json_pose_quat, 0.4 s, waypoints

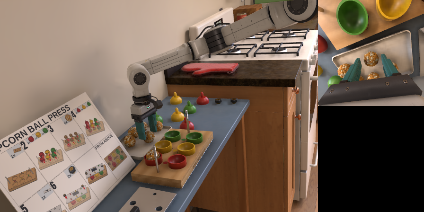R 887 19 47, 0 0 -100, 30 95 0, 59. Base. Camera 388 1077 598, 36 -86 -36, -93 -33 -14
{"arm": {"position": [0.887, 0.019, 0.047], "rotation": [0.000, 0.150, 0.989, 0.000], "gripper": 0.059}, "base": [0.000, 0.000, 0.000]}

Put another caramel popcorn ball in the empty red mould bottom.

{"arm": {"position": [0.887, 0.019, 0.037], "rotation": [0.001, 0.151, 0.989, 0.000], "gripper": 0.053}}
